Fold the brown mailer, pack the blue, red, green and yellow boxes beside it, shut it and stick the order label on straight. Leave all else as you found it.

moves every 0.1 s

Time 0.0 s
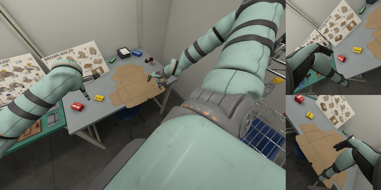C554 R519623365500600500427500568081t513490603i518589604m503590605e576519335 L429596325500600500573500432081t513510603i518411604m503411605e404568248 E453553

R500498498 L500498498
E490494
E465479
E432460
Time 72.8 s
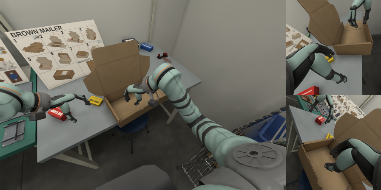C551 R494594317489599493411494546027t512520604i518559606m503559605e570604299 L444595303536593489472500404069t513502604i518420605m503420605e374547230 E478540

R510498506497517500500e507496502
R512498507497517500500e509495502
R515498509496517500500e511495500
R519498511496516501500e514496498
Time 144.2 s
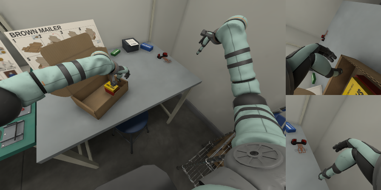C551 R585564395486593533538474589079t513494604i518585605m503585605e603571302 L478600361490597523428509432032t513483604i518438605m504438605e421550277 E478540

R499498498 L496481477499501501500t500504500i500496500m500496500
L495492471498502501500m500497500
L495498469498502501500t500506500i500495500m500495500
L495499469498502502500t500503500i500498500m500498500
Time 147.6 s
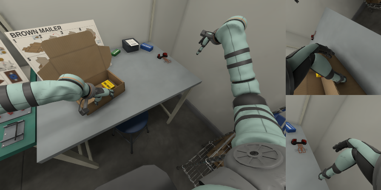C551 R585564396486593533538474589079t513494604i518585605m503585605e603571302 L460608327485597518423500436068t511501605i518420605m503421605e393547260 E478540

L508471484501493498500t501496500i500504500m500502500
L500460484500494498500t501499500i500501500m500501500
L487458486500492496500t501497500i500503500m500502500
L474462488500489495500t500501500i500501500m500501500
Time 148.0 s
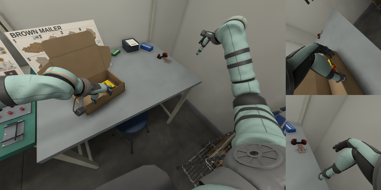C551 R585564396486593533538474589079t513494604i518585605m503585605e603571302 L459593321487598518431504428063t512498605i518423605m503422605e388538255 E478540

L464467491500487495500t501500500i500500501m500501500e481478471
L459471493500486495500t500501500i500501500
L457473494500485495500t500495500i500504500m500502500
L456474494501485495500t500499500i500501500
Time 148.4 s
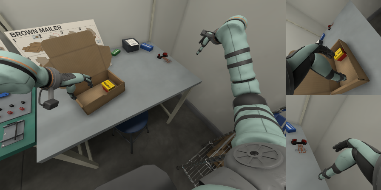C551 R585564396486593533538474589079t513494604i518585605m503585605e603571302 L443580318491598516448509415061t513498605i518425605m503423605e380530241 E478540

L457474494501486495500t500495500i500503500m500503500
L457474494501486494500t500487500i500509500m500506500
L456474494501485494500t500499500i500501500m500501500
L457474494500485495500t500492500i500505500m500504500
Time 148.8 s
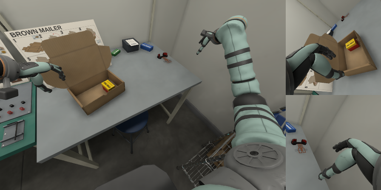C551 R585564396486593533538474589079t513494604i518585605m503585605e603571303 L424569316497599516469515406047t513489605i518431606m504428605e375526226 E478540

L457474494500485495500t500505500i500496500m500499500
L459475494501486495500t500503500i500498500m500501500
L466479495501489496500
L476485496500492498500
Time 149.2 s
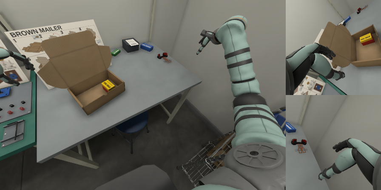C551 R585564396486593533538474589079t513494604i518585605m503585605e604571303 L406559314501599517490517402051t513492605i518428606m504428605e374523216 E478540

L487491497500495499500
hold
hold
hold
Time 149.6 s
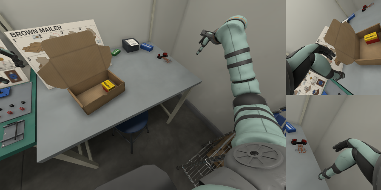C551 R585564396486593533538474589079t513494604i518585605m503585605e603571303 L403557313502599517494517402052t513493605i518428606m504428605e374523214 E478540

L500499499 B501498503
B504490514
B509480528
B513471541
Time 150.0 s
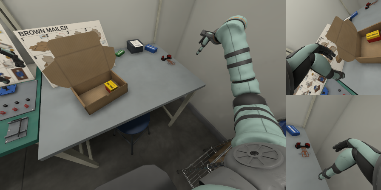C551 R585563396487593533538474589079t513494604i518585605m503585605e605571301 L403557314502598517494517402052t513493605i518428606m504428605e374523217 E478540

B517463553
B521457562
B523453568
B524451571
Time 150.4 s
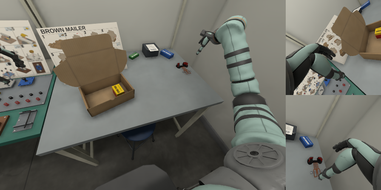C551 R585564396486593533538474589079t513494604i518585605m503585605e603571303 L403557314501599517494517402052t513493605i518428606m504428605e373523215 E478540

B524451571
B523454567
B520459559
B516465550
